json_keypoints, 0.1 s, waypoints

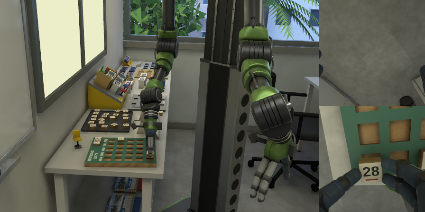R 349 -15 61, 0 0 -100, -64 -77 0, 25, tips 0 -22 144, 12 20 146, -12 20 147. L 442 594 234, 0 0 -100, -100 0 0, 126, tips 0 75 145, 12 -74 147, -12 -74 147. Base. Camera 1198 956 720, -64 -69 -33, -74 67 3
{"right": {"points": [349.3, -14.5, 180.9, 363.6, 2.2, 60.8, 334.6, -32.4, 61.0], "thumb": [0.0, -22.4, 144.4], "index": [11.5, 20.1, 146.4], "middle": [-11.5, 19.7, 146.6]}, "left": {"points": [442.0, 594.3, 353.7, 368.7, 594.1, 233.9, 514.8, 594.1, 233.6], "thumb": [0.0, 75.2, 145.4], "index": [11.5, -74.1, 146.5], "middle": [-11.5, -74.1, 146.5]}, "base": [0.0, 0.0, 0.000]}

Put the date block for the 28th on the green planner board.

{"right": {"points": [349.2, -16.0, 175.3, 358.8, -4.7, 55.2, 339.0, -28.3, 55.3], "thumb": [0.0, -12.9, 141.4], "index": [11.5, 12.1, 144.2], "middle": [-11.5, 10.6, 143.7]}, "left": {"points": [442.1, 594.2, 353.4, 368.9, 594.0, 233.5, 515.0, 594.1, 233.3]}, "base": [-0.1, 0.1, 0.000]}
